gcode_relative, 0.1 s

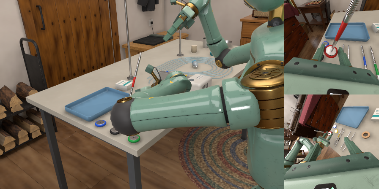R 534 -215 303, 40 71 -58, 53 -69 -49, 80. L 592 25 103, 90 8 -43, -7 -95 -32, 44. Camera 108 762 536, 45 -78 -42, -88 -48 -5

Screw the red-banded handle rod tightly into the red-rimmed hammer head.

T2 G91 G1 X-8.1 Y5.2 Z-6.3 A-4.2 B2.0 C0.0 S34.1
